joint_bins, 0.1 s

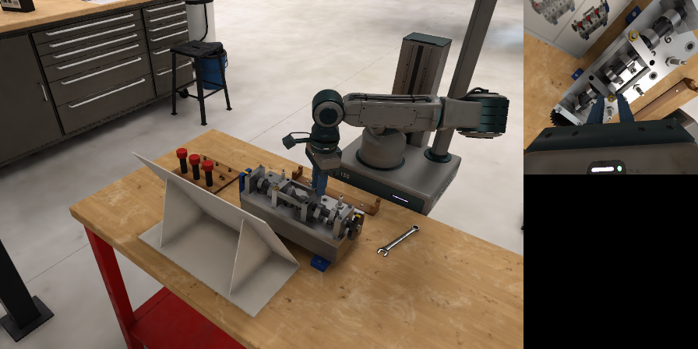R joints -61 65 -102 115 63 89 160, 481 7 174, 1 -1 -100, -59 -80 0, 23. Torso joints 502. Base. Camera 1190 402 783, -63 -52 -58, -64 77 0

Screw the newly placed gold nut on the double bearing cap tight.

127 120 134 128 123 120 90 53 128 128 128 128
